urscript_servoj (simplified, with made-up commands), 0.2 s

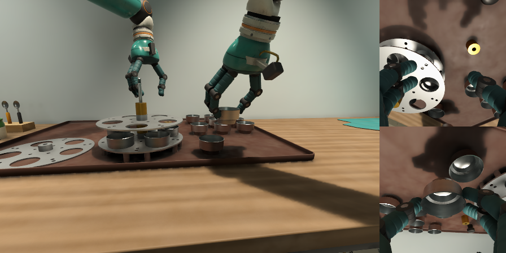R joints 124 31 -81 84 -96 63 124, 560 143 104, 30 35 -89, -76 65 0, 49, tips 0 -33 145, 12 32 146, -12 33 146. L joints 131 74 -111 57 -54 88 -10, 602 401 137, -6 -16 -99, 97 -25 -2, 65, tips 0 41 145, 12 -41 146, -12 -40 146. Torso joints 375. Base. Head 27 13. Camera 177 43 150, 87 45 -22, 46 -89 0
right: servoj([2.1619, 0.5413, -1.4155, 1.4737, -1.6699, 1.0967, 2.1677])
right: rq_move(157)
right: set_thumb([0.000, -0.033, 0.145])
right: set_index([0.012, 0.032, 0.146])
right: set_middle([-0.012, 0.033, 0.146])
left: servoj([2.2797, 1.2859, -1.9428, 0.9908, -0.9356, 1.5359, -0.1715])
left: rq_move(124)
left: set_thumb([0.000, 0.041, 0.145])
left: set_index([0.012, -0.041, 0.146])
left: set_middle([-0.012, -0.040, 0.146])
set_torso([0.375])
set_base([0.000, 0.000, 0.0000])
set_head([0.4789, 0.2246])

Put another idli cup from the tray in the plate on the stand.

right: servoj([2.2071, 0.4742, -1.4026, 1.5120, -1.6739, 1.1299, 2.2588])
right: rq_move(186)
right: set_thumb([0.000, -0.023, 0.143])
right: set_index([0.012, 0.025, 0.145])
right: set_middle([-0.012, 0.024, 0.145])
left: servoj([2.2009, 1.1751, -1.9128, 0.7846, -0.8582, 1.5384, -0.1068])
left: set_thumb([0.000, 0.042, 0.145])
left: set_middle([-0.012, -0.041, 0.146])
set_base([0.000, 0.000, 0.0002])
set_head([0.4775, 0.2230])
